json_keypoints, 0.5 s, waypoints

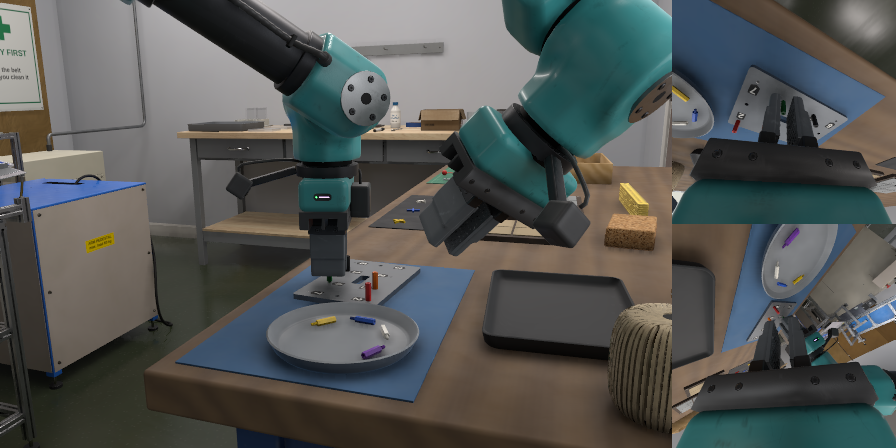R 704 -113 104, -12 67 -73, -79 38 48, 14. L 756 63 30, 0 1 -100, 85 53 0, 12. Camera 249 -349 224, 77 60 -22, 62 -79 -2
{"right": {"points": [719.1, -193.8, 191.8, 717.8, -119.4, 96.2, 691.1, -106.5, 112.6]}, "left": {"points": [756.1, 62.6, 150.1, 769.7, 72.0, 30.2, 742.6, 54.9, 30.0]}}

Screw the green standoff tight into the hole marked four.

{"right": {"points": [719.1, -193.3, 191.7, 717.7, -118.8, 96.1, 691.1, -106.0, 112.5]}, "left": {"points": [756.0, 62.2, 150.2, 767.4, 67.6, 30.2, 744.6, 58.4, 30.2]}}
